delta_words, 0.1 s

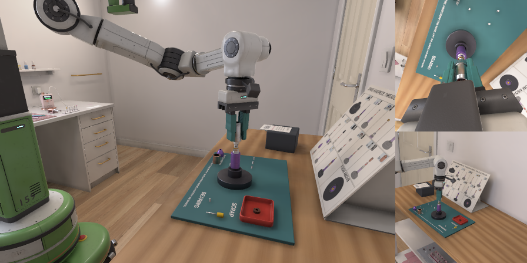R 105 193 588, 0 100 0, 93 0 38, 25. Base. Camera 340, 0 29 96, 100 0 0

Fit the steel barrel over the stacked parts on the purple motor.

R down 3 away 1 close 25 B500500500
